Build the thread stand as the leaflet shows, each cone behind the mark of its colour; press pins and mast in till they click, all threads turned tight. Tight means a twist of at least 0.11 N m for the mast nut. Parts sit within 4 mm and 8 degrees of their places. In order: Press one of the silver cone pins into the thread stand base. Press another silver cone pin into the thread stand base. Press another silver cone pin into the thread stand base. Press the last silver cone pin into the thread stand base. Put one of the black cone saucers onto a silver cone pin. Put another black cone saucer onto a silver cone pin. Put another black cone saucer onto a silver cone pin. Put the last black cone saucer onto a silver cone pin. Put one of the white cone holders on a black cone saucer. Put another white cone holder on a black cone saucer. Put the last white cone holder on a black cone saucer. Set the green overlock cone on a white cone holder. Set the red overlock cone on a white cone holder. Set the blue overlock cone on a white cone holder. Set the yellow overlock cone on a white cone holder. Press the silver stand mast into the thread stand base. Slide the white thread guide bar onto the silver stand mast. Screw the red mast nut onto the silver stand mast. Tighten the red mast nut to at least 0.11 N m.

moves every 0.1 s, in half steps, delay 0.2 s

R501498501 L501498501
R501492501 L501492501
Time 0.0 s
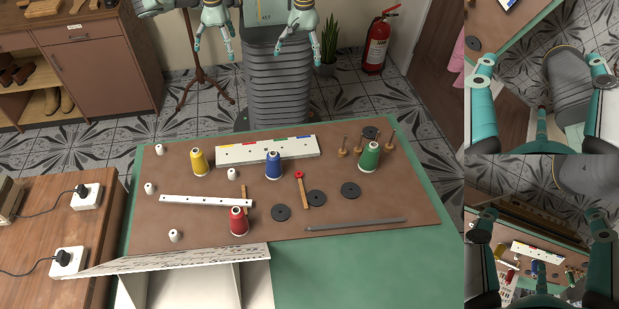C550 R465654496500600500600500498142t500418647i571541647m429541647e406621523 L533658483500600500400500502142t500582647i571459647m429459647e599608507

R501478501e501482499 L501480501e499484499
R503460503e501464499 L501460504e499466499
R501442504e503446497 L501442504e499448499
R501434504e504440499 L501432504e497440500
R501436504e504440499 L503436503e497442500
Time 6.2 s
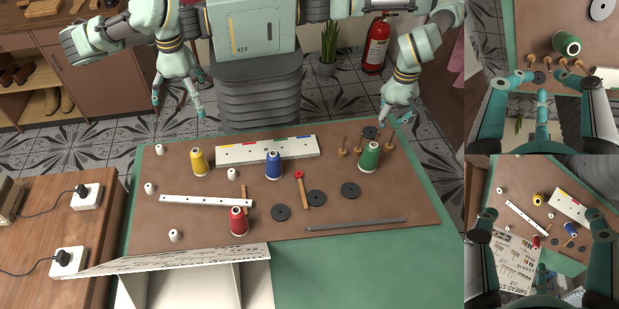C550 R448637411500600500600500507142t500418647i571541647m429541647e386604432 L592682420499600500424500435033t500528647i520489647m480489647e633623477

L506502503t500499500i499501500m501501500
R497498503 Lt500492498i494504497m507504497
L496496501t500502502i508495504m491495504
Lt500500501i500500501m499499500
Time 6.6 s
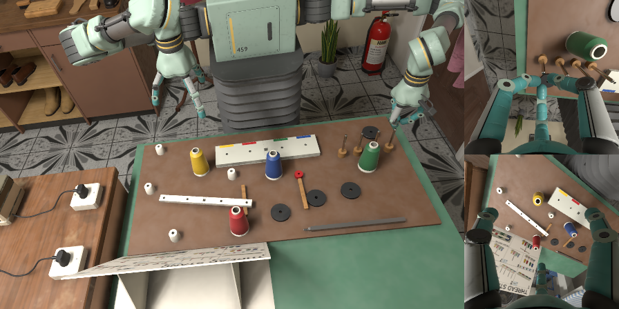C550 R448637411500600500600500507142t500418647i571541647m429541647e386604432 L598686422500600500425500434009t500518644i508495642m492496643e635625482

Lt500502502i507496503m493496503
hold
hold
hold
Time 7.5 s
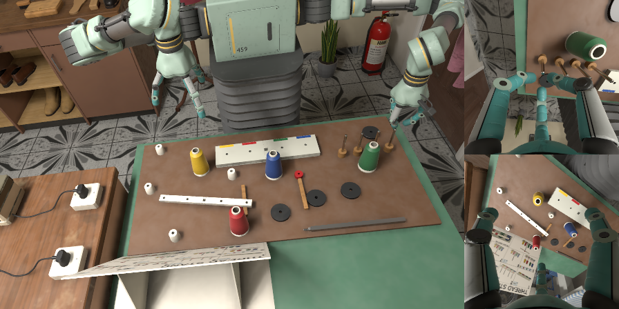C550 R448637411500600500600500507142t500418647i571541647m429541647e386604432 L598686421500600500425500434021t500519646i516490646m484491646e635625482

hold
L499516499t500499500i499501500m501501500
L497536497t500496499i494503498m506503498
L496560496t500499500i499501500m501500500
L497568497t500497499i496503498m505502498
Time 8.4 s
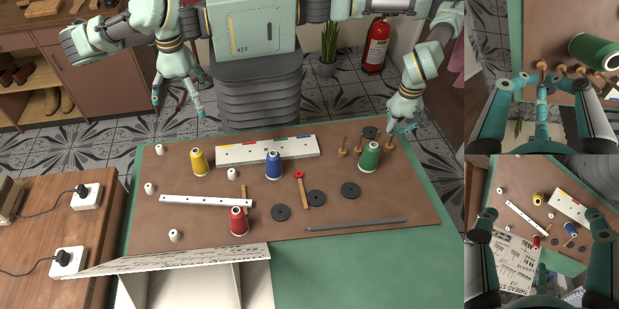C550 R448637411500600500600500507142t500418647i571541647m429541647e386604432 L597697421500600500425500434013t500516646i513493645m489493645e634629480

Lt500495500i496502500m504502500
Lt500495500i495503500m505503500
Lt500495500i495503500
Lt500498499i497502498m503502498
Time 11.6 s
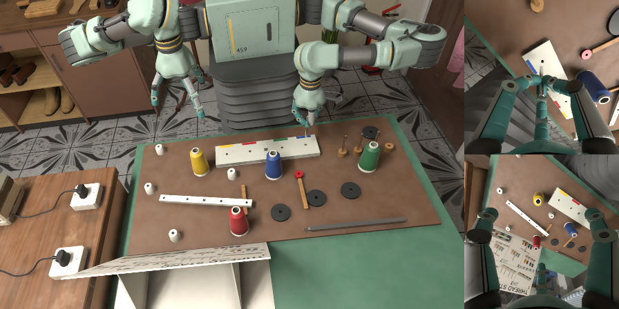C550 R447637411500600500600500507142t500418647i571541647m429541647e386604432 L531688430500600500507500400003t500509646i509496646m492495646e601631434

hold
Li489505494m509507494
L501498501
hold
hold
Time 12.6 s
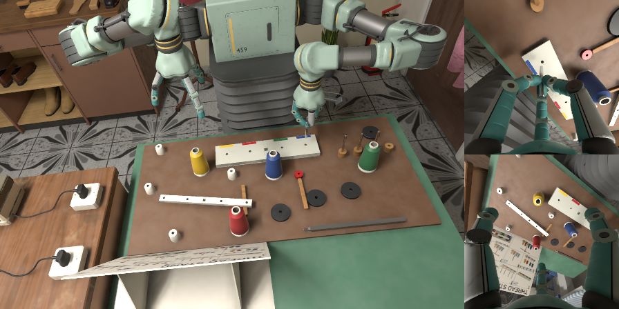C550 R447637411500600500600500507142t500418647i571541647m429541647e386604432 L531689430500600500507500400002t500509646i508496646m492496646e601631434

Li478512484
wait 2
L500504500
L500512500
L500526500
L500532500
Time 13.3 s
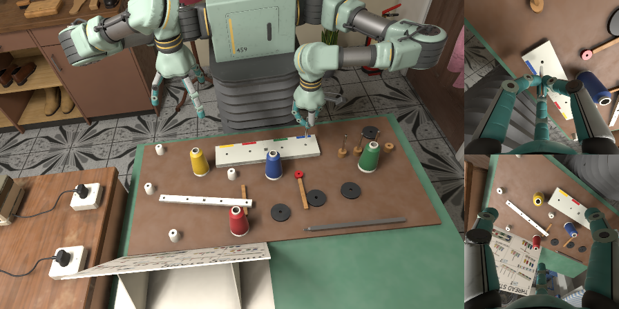C550 R447637411500600500600500507142t500418647i571541647m429541647e386604432 L531689430500600500507500400002t500509646i508496646m492496646e601631434

L500534500
L500530503
L500526503
L500522503
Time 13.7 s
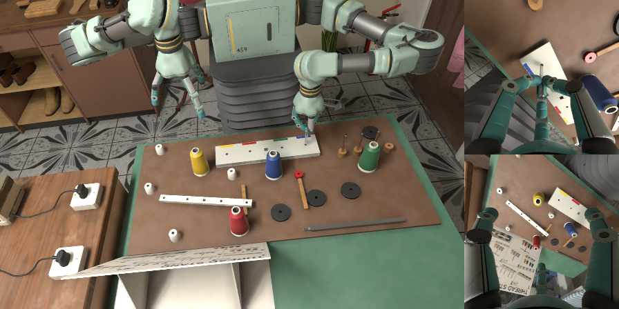C550 R447637411500600500600500507142t500418647i571541647m429541647e386604432 L531695429500600500507500400002t500509646i508496646m492496646e601634434

hold
hold
hold
L501510504
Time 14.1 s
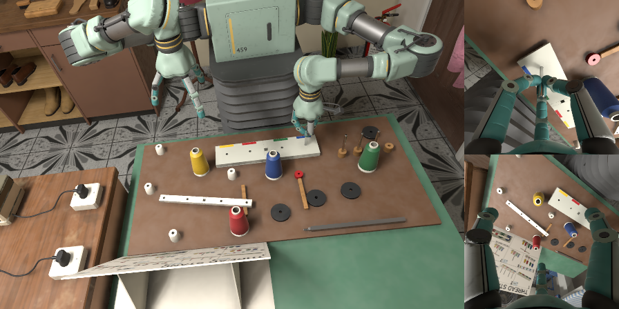C550 R447637411500600500600500507142t500418647i571541647m429541647e386604432 L531698429500600500507500400002t500508646i508496646m492496646e601637434

L501518504
L501524504
L501524504
L503522503
L501516501
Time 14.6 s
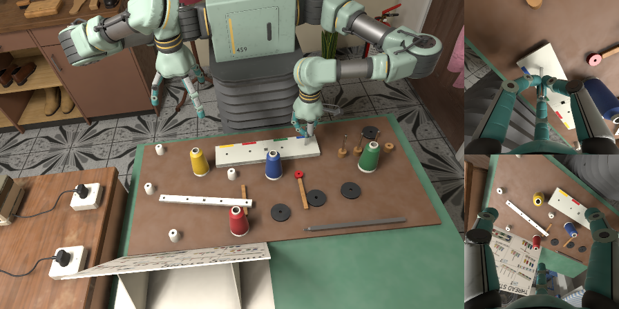C550 R447637411500600500600500507142t500418647i571541647m429541647e386604432 L531700429500600499507499400001t500508645i508496646m492496646e601638434

hold
hold
L501502504
L501494504
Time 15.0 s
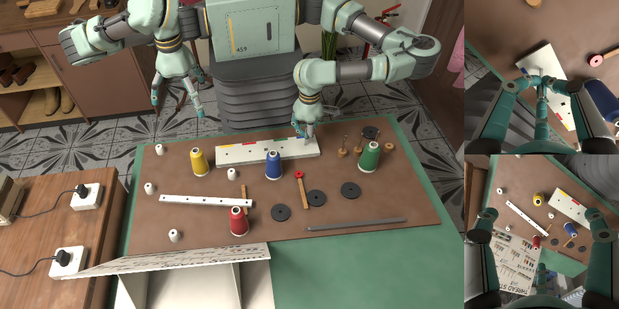C550 R447637411500600500600500507142t500418647i571541647m429541647e386604432 L531701429500600499507499400001t500508645i508496645m492496645e601639434

L501492504
hold
hold
hold
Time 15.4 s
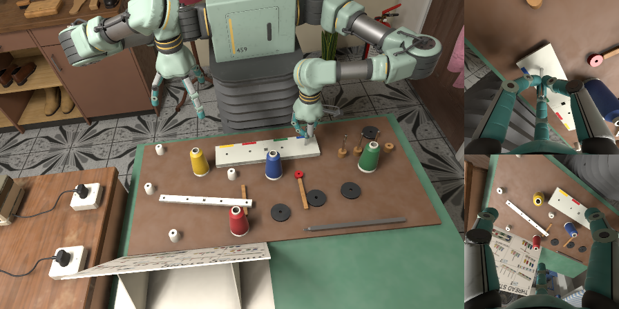C550 R447637411500600500600500507142t500418647i571541647m429541647e386604432 L531700429500600500507500400002t500508645i508496646m492496646e601639434

L500496503t500491496i488507493m512507493
Lt500499500i499500500m501500500
L501480501t500501500i501499500m499499500
L501460501t500502499i502499499m498499499
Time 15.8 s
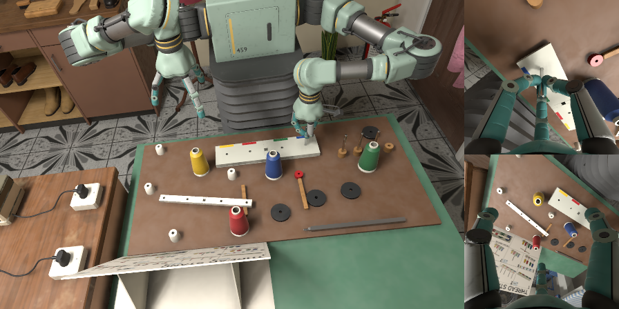C550 R447637411500600500600500507142t500418647i571541647m429541647e386604432 L531700429500600500507500400003t500509646i508495646m492495646e601638434

L501428501t500503499i503499499m497499499
L507410501t500499499i499501499m501501499
L527412498t500506500i505497500m495497500
L554428494t500506501i505497501
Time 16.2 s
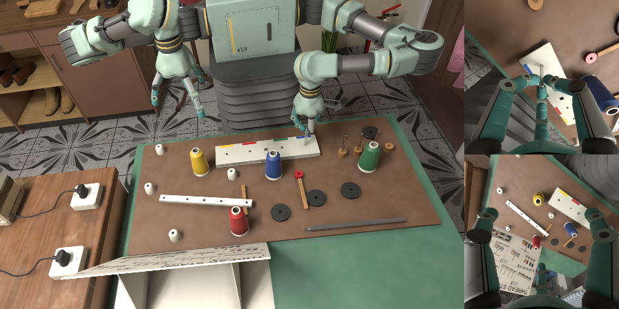C550 R447637411500600500600500507142t500418647i571541647m429541647e386604432 L531693429500600500507500400009t500512646i511494646m489494646e601635434

L588452488t500506501m495497501
L612472484t500503501i503498501
L627490482
L630500482
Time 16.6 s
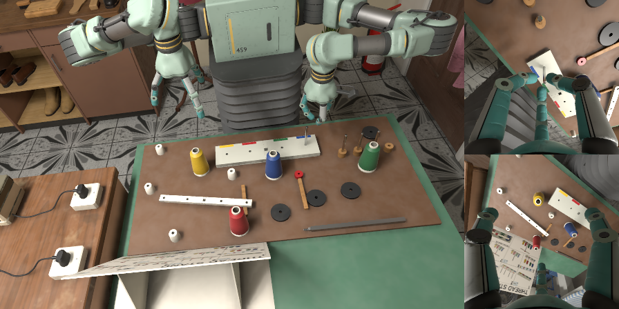C550 R447637411500600500600500507142t500418647i571541647m429541647e386604432 L541681428500600500507500400019t500518646i515492646m485491646e608626440

L631508481501500499500
L629512481
L624518482
L616518485
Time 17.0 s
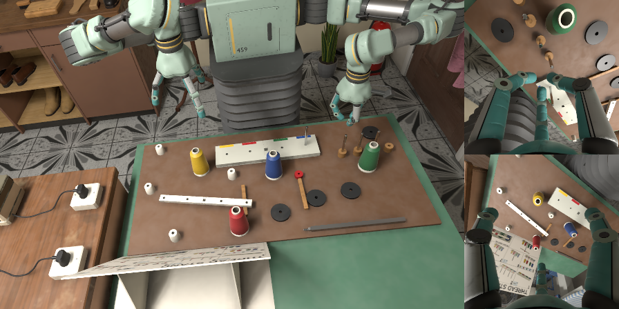C550 R448637411500600500600500507142t500418647i571541647m429541647e386604432 L563682424499600500507500400021t500518647i516491647m484491646e623625457

L593516488499502499500
L568510491
L535504496
L510500499
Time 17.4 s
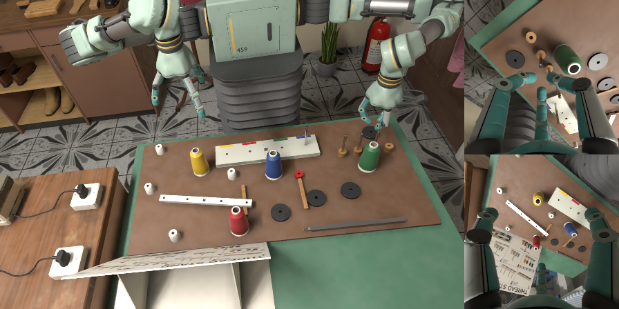C550 R448637411500600500600500507142t500418647i571541647m429541647e386604432 L582685421500600501507501400021t500518647i516491647m484491647e631627471

hold
L494496503
hold
hold
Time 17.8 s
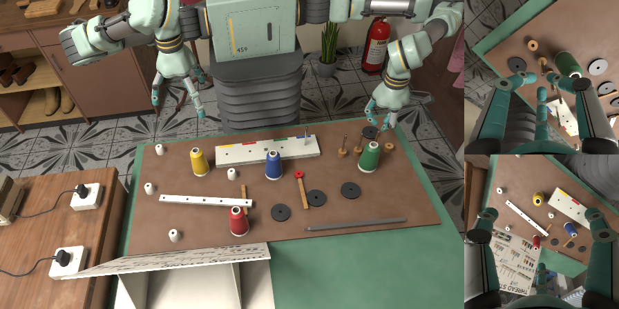C550 R448637411500600500600500507142t500418647i571541647m429541647e386604432 L585686420500600500506500400021t500518647i516491647m484491647e632628473

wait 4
L496498501
hold
hold
hold
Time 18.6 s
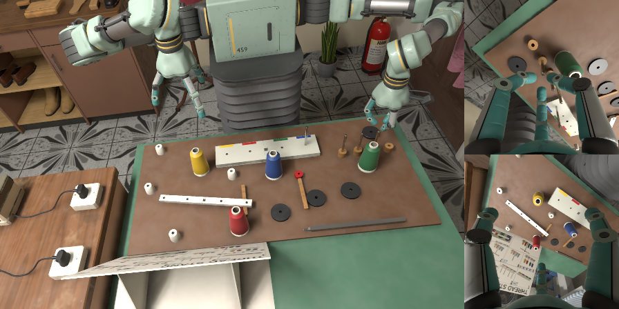C550 R448637411500600500600500507142t500418647i571541647m429541647e386604432 L585685420500600500506500400021t500518647i516491647m484491647e632627473

L499516501t500499500i499500500m501500500e499500496
L497536500t500496498i495503498m505503498
L497558500t500499500i499500500m501500500
L497568500
L499562501t500501501i501499501
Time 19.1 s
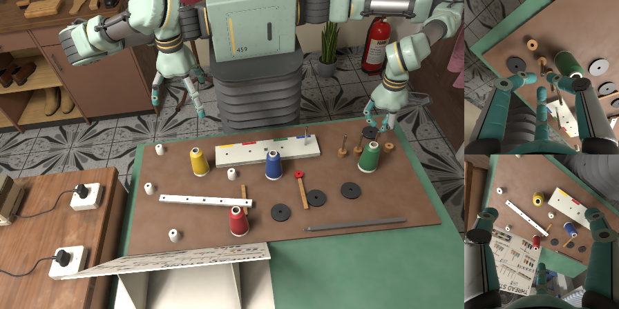C550 R448637411500600500600500507142t500418647i571541647m429541647e386604432 L585688420500600500506500400018t500517646i515491646m485492646e632628473

L500548503t500497500i497502500m502502500
L500526503499500501500t500495500i496503500m504502500
L500512503t500495500i496503500m504502500
L499502501t500495500i496503500m504502500
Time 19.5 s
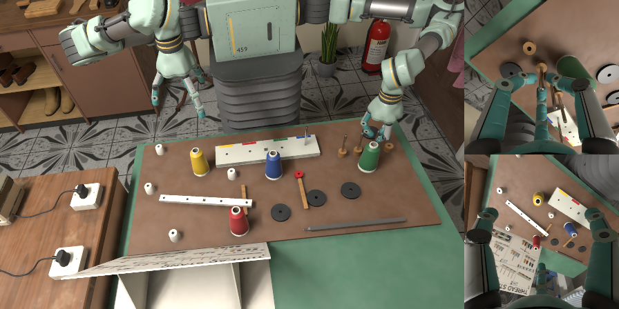C550 R448637411500600500600500507142t500418647i571541647m429541647e386604432 L584699420500600500506500400017t500516647i514492647m486492646e631632472

Lt500495500i496502500m504503500
Lt500495500i495502500m504503500
Lt500499499i498501499m502501499
Lt500496497i494504496m506503496
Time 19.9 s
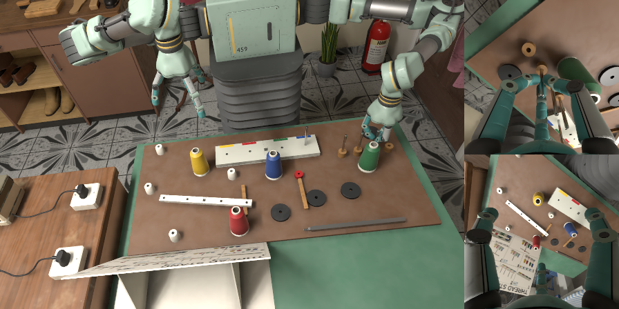C550 R448637411500600500600500507142t500418647i571541647m429541647e386604432 L585701420500600500506500400006t500510647i510495647m490494647e631633472

Lt500493495i490506493m510506493
Lt500491495i489506493m511506493
L499494501m510506494
L499478501t500492496
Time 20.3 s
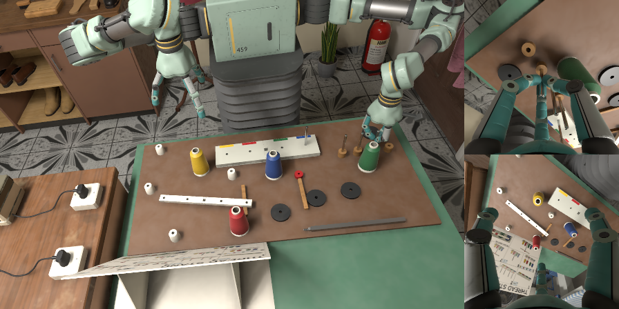C550 R448637411500600500600500507142t500418647i571541647m429541647e386604432 L585701420500600500506500400003t500509646i508496646m491495646e631633472

L499458501
L499430501
L497408503
L484388504
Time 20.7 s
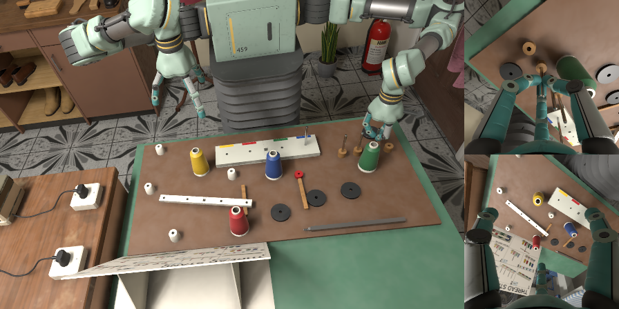C550 R448637411500600500600500507142t500418647i571541647m429541647e386604432 L585697420499600500506500400003t500509646i508496646m491495646e632632472

L466378506
L434388508
L402406511
L377432514
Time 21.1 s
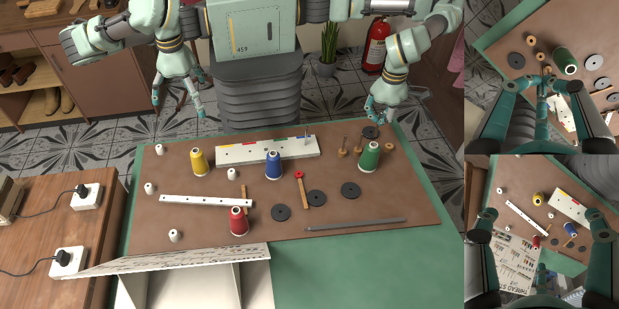C550 R448637411500600500600500507142t500418647i571541647m429541647e386604432 L582679420499600500506500400003t500509646i508496646m491495646e631625472

L364452515e434460404
L360472517e424474397
L359484518e413482395
L357496517
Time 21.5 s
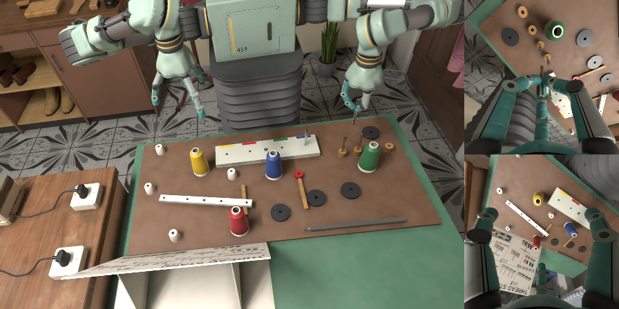C550 R448637411500600500600500507142t500418647i571541647m429541647e386604432 L561668422500600500506500400003t500509646i508496646m491495646e623618459

L357506517
L359518518
L362528518
L369546517
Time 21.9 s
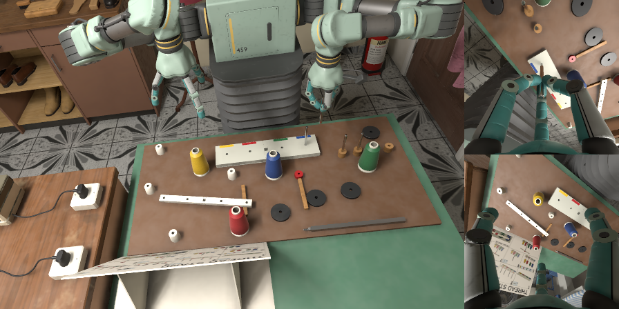C550 R448637411500600500600500507142t500418647i571541647m429541647e386604432 L537667425500600500506500400003t500509646i508496646m491495646e608616442

L383562514
L417580511
L453586507
L483574506
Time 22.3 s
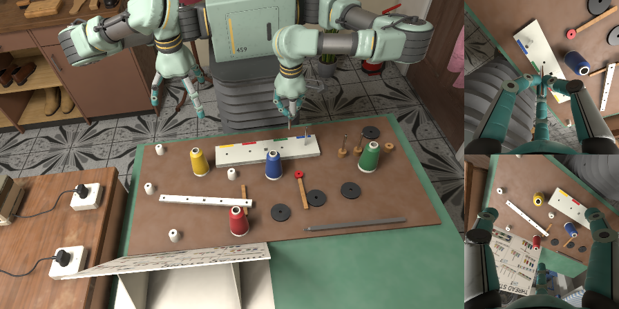C550 R447637411500600500600500507142t500418647i571541647m429541647e386604432 L515676427500600500506500400003t500509646i508496646m491495646e587620427

L497550503
L503526503
hold
hold
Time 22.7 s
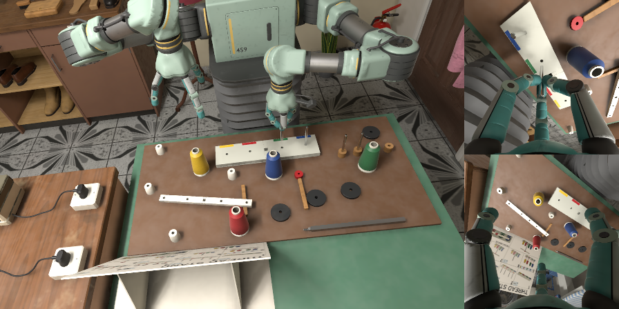C550 R447637411500600500600500507142t500418647i571541647m429541647e386604432 L511688428500600500506500400003t500509646i508496646m491495646e581630423

hold
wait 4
L504496501
hold
hold
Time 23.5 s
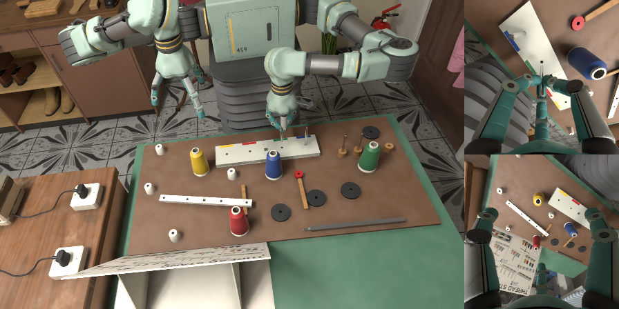C550 R447637411500600500600500507142t500418647i571541647m429541647e386604432 L511689428499600500506500400003t500509646i508496646m491495646e581631423

hold
L500498503
hold
Lt500488493i484509489m516509489
Lt500483490i478513484m522512484
Li478513483m522512483
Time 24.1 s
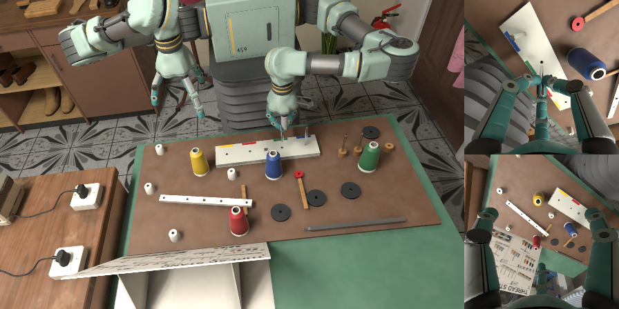C550 R447637411500600500600500507142t500418647i571541647m429541647e386604432 L512689428499600500506500400003t500509646i508496646m491495646e582631423

Lt500483490
Li478512484
hold
hold
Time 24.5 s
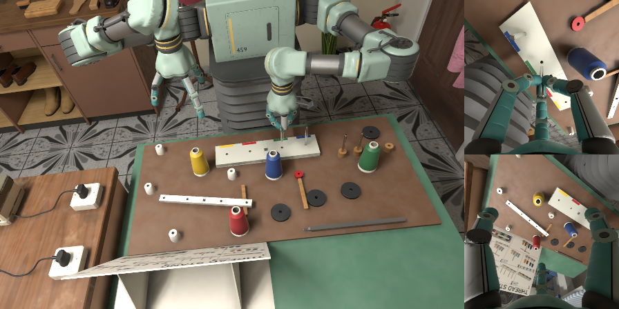C550 R447637411500600500600500507142t500418647i571541647m429541647e386604432 L512689428499600500506500400002t500509646i508496646m492495645e582631423

hold
L501504501
L501514501
L501526501
L501532501
L501534501
L500532503
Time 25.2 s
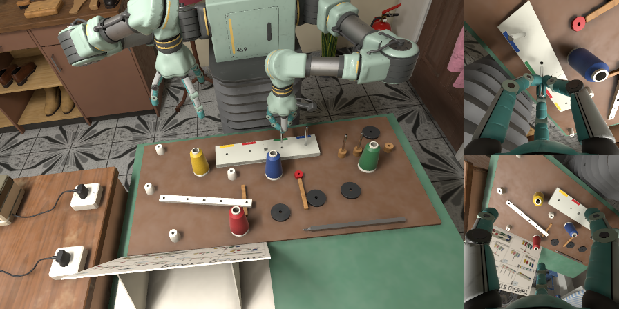C550 R447637411500600500600500507142t500418647i571541647m429541647e386604432 L512691428500600500506500400002t500509646i508496646m492495645e582632423

L501526504
L500520503
L503512503
hold
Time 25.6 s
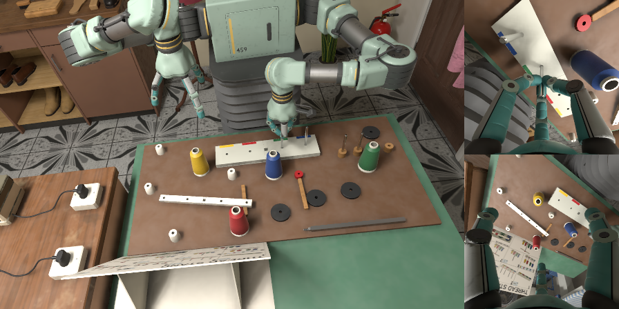C550 R447637411500600500600500507142t500418647i571541647m429541647e386604432 L511697428500600500506500400002t500509646i508496646m492495645e582636423

Li477511484m521513484
hold
hold
L500508503
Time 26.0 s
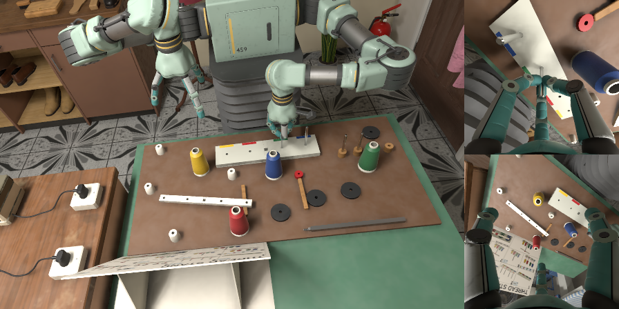C550 R447637411500600500600500507142t500418647i571541647m429541647e386604432 L512698428499600500506500400002t500509646i508496646m492495645e582637423

L500516503
L500522503
L503526503
hold
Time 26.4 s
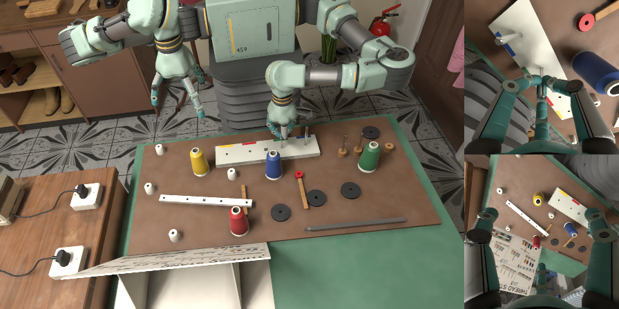C550 R447637411500600500600500507142t500418647i571541647m429541647e386604432 L511699428499600500506500400002t500509646i508496646m492495645e582638423

L503516503
hold
hold
L503502503
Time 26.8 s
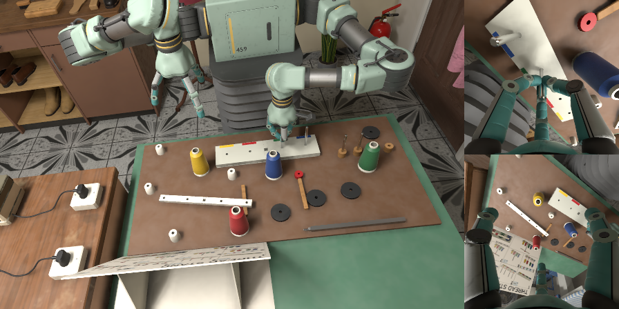C550 R447637411500600500600500507142t500418647i571541647m429541647e386604432 L511701428499600500506500400001t500508645i508496645m492495645e582639424

L503492503
L503492503
hold
hold
hold
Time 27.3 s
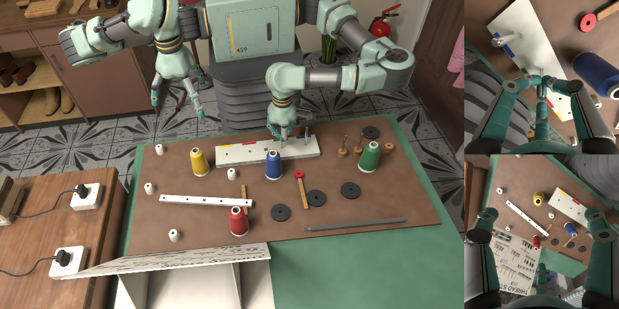C550 R447637411500600500600500507142t500418647i571541647m429541647e386604432 L512700428500600500506500400002t500508645i508496646m492495645e582638424

L500494503
Lt500487492i483510488m517510489
L500496503t500495498i494503497m506503497
Lt500501500i501500500m499500500
L500480503t500502500i502499500m498499500
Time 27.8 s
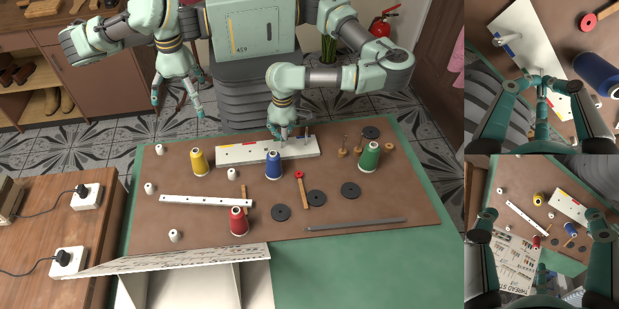C550 R447637411500600500600500507142t500418647i571541647m429541647e386604432 L512700428500600500506500400002t500509646i508496646m491495646e582638424

L501458501t500503499i502498499m498499499
L501428501500496500500t500504499i503498499m497498499
L508408500500490500500t500504500i504497500m497498500
L530408498500474500500t500505501i505497501m495497501
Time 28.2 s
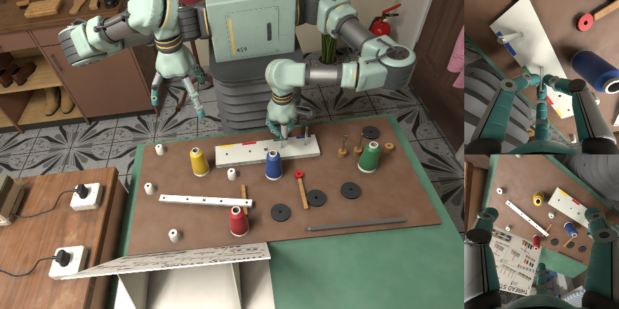C550 R447637411500600500600500507142t500418647i571541647m429541647e386604432 L512696428499600500506500400008t500512646i511495646m489494645e582637423

L558420495501458499500t500504501i504497501
L589442492501442499500t500503501
L610458488500434500500
L624474488500430500500t500501500
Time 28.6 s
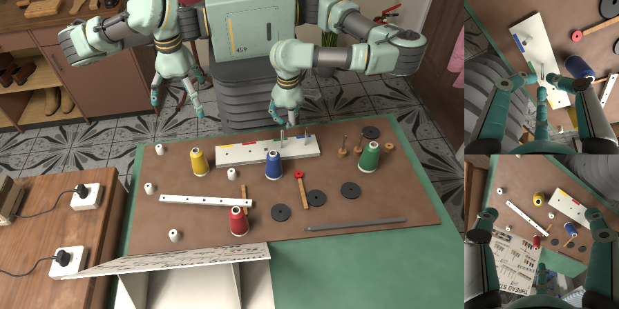C550 R447637411500600500600500507142t500418647i571541647m429541647e386604432 L517682427500600500523500403019t500518646i515491646m485491646e586628425

L629484486500428500500
L630492485501428499500
L630498485500428497500
L627506485500428497500
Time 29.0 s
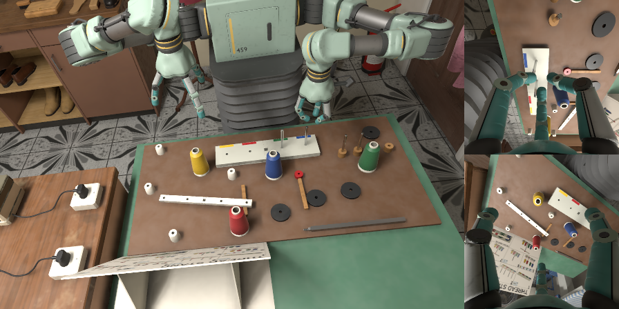C550 R448637411500600500600500507142t500418647i571541647m429541647e386604432 L538677424499600500560501420021t500519646i516491647m484491646e604626437

L626514486500430497500
L617524486500438500500
L606532489500452500500
L578536492499470499500
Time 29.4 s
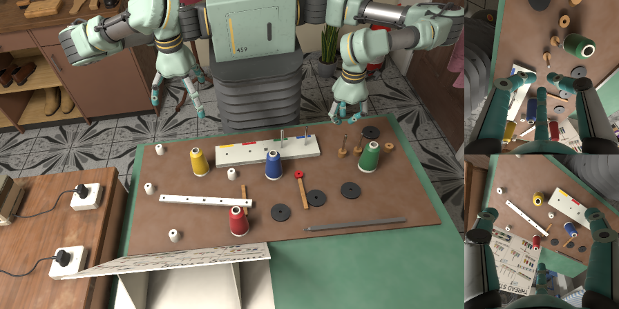C550 R448637411500600500600500507142t500418647i571541647m429541647e386604432 L560679421500600501588500452021t500519646i516491647m484491646e620628452

L548532497
L518520498
L503506500
hold
